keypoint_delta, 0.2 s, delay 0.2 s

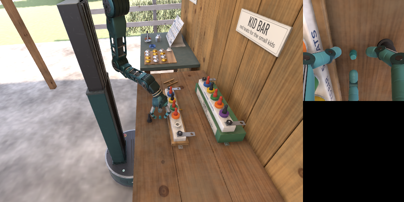R 18 712 721, 0 100 0, -88 0 48, 53, tips 0 -35 152, 30 17 152, -31 18 152. Base. Camera 747, -3 64 77, 100 5 0

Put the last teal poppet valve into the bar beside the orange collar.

R500512500490499506509499493t500507500i496497500m506497500 B500500500
